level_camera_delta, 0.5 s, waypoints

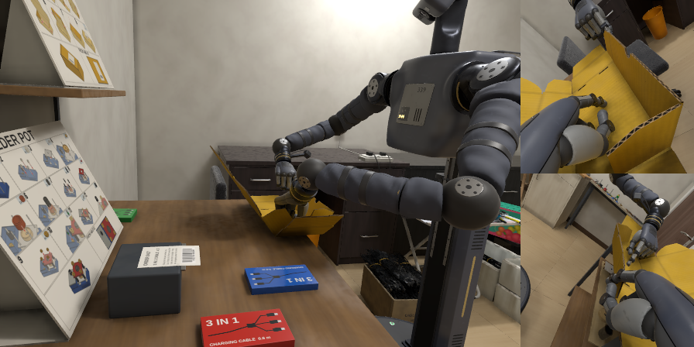R 127 347 1177, 3 96 -28, 11 -28 -95, 0, tips 33 78 95, 29 110 121, 5 40 64, -10 37 59, -22 38 55. L 110 352 880, -2 100 8, 28 8 -96, 0, tips 32 -78 95, 30 -116 118, 5 -40 64, -10 -37 59, -22 -38 55. Base. Camera 1133, 1 22 98, 100 -5 0

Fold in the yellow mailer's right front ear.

R449489453501498500501t500500500i500500500m500500501r500500500l500500501 L501511499495500498500t500500500i498510504m500500500r500500500l500501500 B500500500
